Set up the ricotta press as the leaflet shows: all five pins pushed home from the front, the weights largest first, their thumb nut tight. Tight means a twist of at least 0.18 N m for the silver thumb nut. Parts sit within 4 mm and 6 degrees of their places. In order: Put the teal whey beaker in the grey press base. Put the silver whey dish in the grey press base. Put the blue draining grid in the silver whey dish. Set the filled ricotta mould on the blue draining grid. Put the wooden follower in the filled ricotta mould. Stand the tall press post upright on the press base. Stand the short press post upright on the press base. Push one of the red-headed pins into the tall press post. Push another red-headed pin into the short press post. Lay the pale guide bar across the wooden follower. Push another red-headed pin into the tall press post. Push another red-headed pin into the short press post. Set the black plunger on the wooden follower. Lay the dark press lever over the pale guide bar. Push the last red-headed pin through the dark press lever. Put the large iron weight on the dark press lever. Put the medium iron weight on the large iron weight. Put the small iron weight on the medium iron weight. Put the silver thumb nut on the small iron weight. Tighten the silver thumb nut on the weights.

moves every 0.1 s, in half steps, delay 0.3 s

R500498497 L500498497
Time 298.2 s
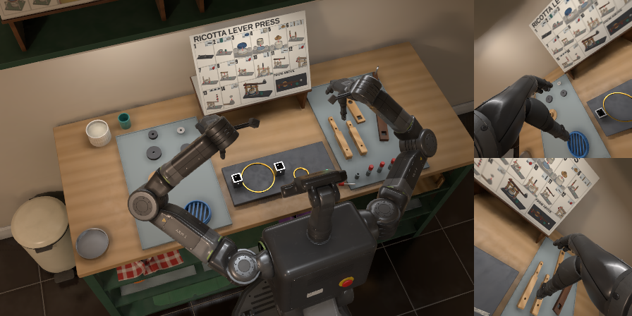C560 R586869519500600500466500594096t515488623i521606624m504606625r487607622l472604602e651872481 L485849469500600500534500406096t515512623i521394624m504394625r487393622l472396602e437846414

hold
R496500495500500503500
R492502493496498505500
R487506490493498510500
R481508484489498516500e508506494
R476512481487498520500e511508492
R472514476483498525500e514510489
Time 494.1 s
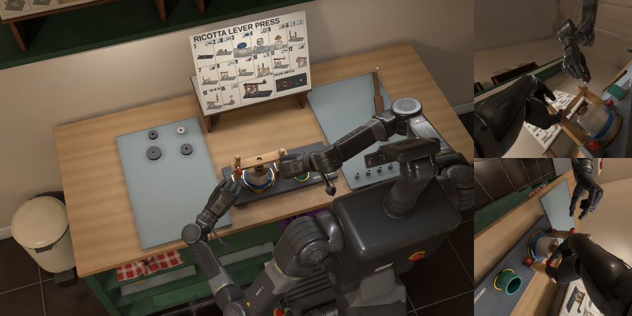C560 R544891468497581559406518471002t515534624i516559625m507545563r490543556l478542551e634844489 L501889451538535585453587485016t515475624i515431626m507456574r490460566l478461559e507884343

R500498513
R498498511
R498498511
R498498511
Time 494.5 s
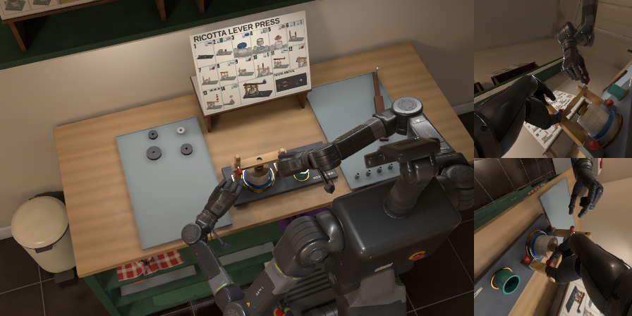C560 R543891471497581559406518471002t515534624i516559625m507545563r490543556l478542551e635843490 L501889451538535585453587485016t515475624i515431626m507456574r490460566l478461559e507884343

R498498511
R498498511
R498498511
R498498511
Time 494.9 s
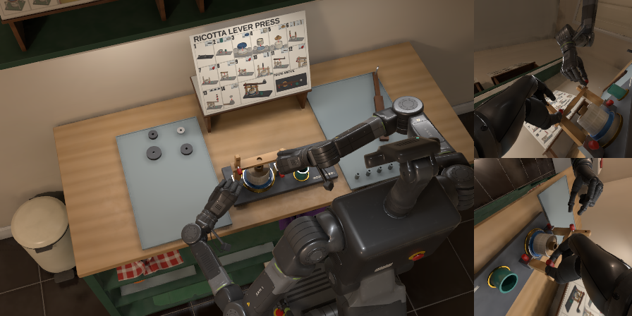C560 R543891472497581559406518471002t515534624i516559625m507545563r490543556l478542551e635843490 L501889451538535585453587485016t515475624i515431626m507456574r490460566l478461559e507884343

R498498511
R498498511
R500500510
R500500507
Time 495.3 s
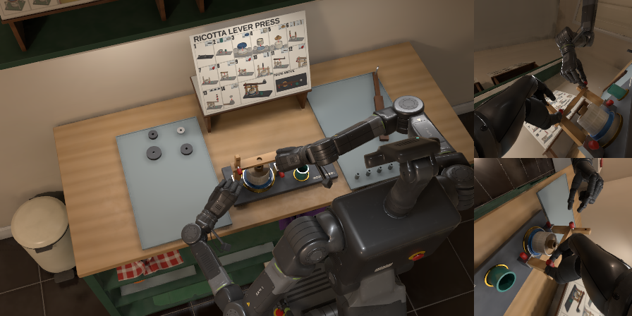C560 R542891475497581559406518471002t515534624i516559625m507545563r490543556l478542551e635843490 L501889451538535585453587485016t515475624i515431626m507456574r490460566l478461559e507884343

hold
hold
hold
Rt501513496i502487496
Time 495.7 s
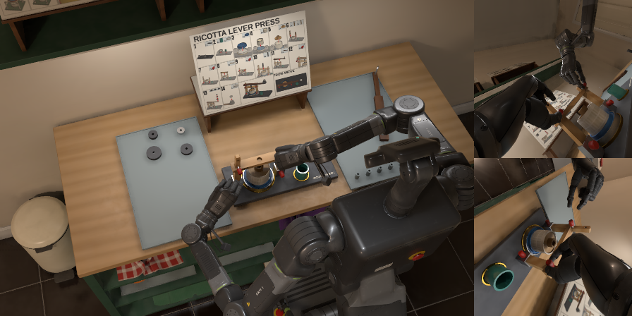C560 R541891477497581559406518471002t515534624i516559625m507545563r490543556l478542551e636842490 L501889451538535585453587485016t515475624i515431626m507456574r490460566l478461559e507884343

Rt499500500i500499500
Rt500499500i500501500
Rt500499500i500501500
Rt501499499i500502499
Rt501498499i500502499
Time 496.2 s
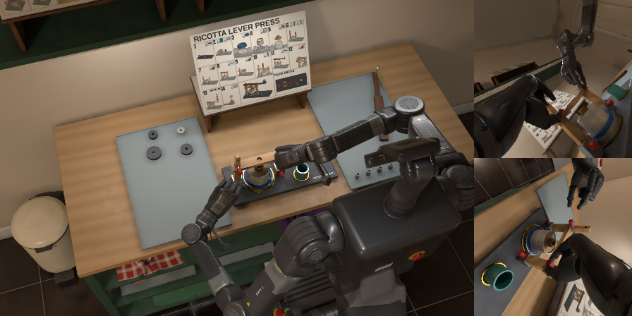C560 R541891477497581559406517471005t515533625i515560626m507545563r490543556l478542551e636842490 L501889451538535585453587485016t515475624i515431626m507456574r490460566l478461559e507884343

Rt500492500i499508500m500498503r500500503l500499503
Rt500494500i500507500m500498505r500499504
Ri500504500m500499507r500498507l501498506
Rt500499500l500499503
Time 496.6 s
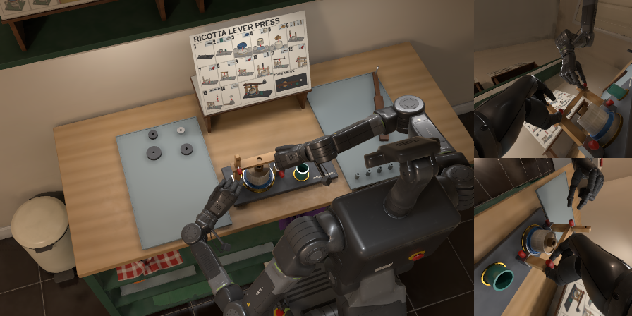C560 R541891477497581559406517471007t516531624i516562625m507545563r490543556l478542551e636842490 L501889451538535585453587485016t515475624i515431626m507456574r490460566l478461559e507884343

Rr500501503l500500503
Rm500500502r500500502l500500502
Rm500500502r500500502
Rm500500502
